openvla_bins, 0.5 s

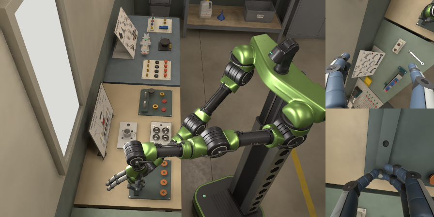R -158 472 1828, -4 68 73, 97 -14 18, 8, tips 0 -10 146, 12 18 147, -12 11 148. L -165 331 1337, -51 68 53, 79 12 60, 126, tips 0 75 145, 12 -74 147, -12 -74 147. Base. Camera 2561, 4 -68 -73

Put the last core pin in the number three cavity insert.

134 103 116 127 132 134 0 128 128 128 128 128 128 128 128 128 128 128 128 128 128 128 255 128 128 128 128 128 128 128 128 128 128 128 128
